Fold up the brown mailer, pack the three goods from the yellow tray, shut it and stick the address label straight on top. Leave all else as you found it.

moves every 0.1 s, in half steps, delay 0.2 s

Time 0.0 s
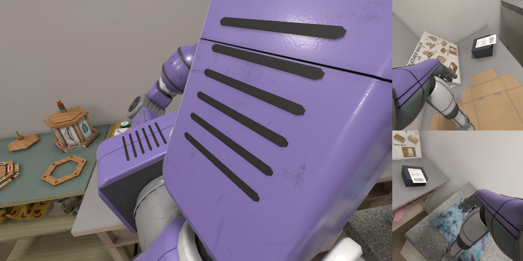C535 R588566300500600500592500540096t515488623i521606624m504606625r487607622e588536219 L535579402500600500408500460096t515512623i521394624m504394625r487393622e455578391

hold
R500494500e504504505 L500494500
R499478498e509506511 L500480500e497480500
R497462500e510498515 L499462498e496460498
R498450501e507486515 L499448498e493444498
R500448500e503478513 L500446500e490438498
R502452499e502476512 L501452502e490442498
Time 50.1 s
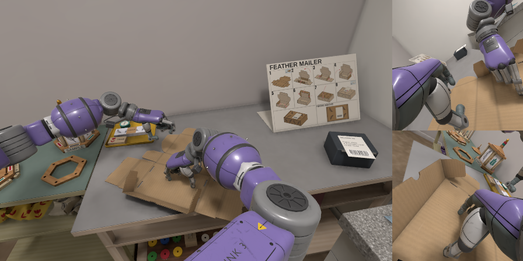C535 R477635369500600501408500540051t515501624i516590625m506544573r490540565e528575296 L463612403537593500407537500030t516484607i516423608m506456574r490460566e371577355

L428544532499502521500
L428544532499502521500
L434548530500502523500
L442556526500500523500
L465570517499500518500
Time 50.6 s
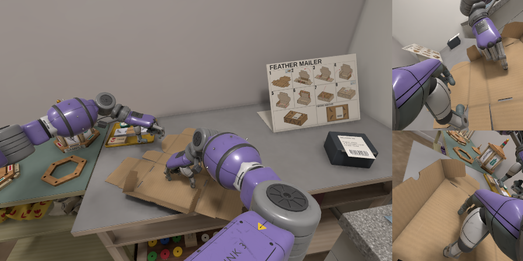C535 R477635369500600501408500540051t515501624i516590625m506544573r490540565e528575296 L448621409523597499403523502030t516484607i516423608m506456574r490460566e370576355

L485580510500500516500e527514499
L500574503
L507554502
L507532499
L504512502501500502500
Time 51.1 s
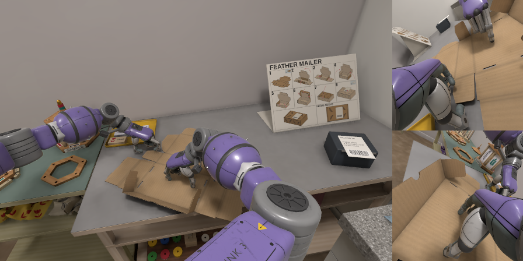C535 R477635369500600501408500540051t515501624i516590625m506544573r490540565e528575296 L441638412511599499401511502030t516484607i516423608m506456574r490460566e375579355

L501508502
hold
hold
L507508499t499500500
L515508496
L519508492i500499500
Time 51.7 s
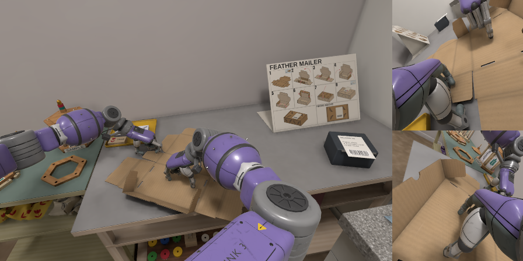C535 R477635369500600501408500540051t515501624i516590625m506544573r490540565e528575296 L442640412510600500401510502029t516484607i516423607m506456574r490460566e376580355

L518506493498500497500
L512504496498500488500t501500500
L510502497498500478500
Rt500499500i499504500m500500501r500500501 L506498498497502471500
Ri499505500 L505496496498502466500t503498500
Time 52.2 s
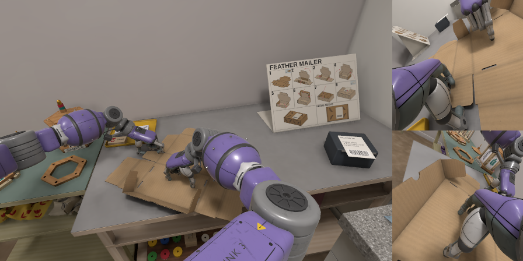C535 R477635369500600501408500540051t515501624i516590625m506544573r490540565e528575296 L444639411512599500401512502031t514485607i516422607m506456574r490460566e376581354

Ri499506500m500500501r500500501 L503492498498500463500
Ri499507500 L503486498497500458500t503497499
Ri499507499 L505480496497500458500
Ri499508499 L506476495497500458500t504497499
L507470499499500467500
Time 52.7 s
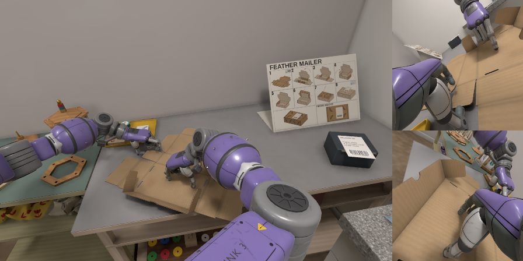C535 R477635369500600501408500540052t515500624i515590626m506544574r490540566e528575295 L444636411539592500408539502031t514485607i516422607m506456574r490460566e372587351

Ri498507499 L509464498498500476500e492504496
Ri498508498 L516464495499500486500t500499500e487496500
L521470494t499500500e487496500
Ri499508498 L515484496
hold
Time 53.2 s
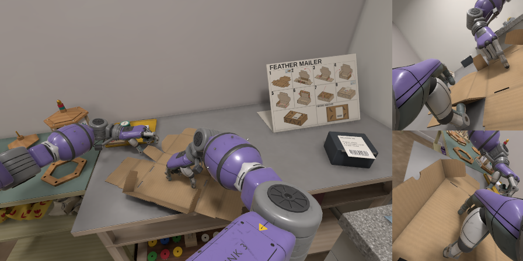C535 R477635369500600501408499539053t515500624i515592626m506544574r490540566e528575295 L448628409561579499421561502029t518483607i516422607m506456574r490460566e370591349

Lt499501500
Ri499509498
L501502502t499501500
Ri499509499 Lt499500500
hold
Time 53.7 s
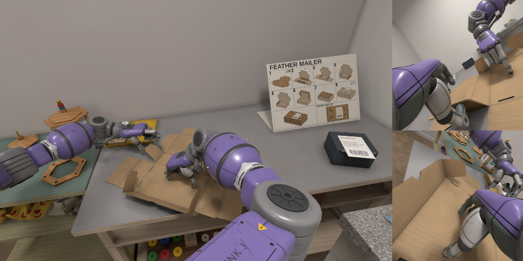C535 R477635369500600501408500539053t515500624i515593625m506544574r490540566e528575296 L449625408562579499421562502030t517484607i516422607m506456574r490460566e368591349

Ri499502500 L516494497501500504500
Rt500501500i499500500 L534484491500500510500
L547482485500500510500
Rt501502501i500498501 L552488482499500508500
L556498481499500506500
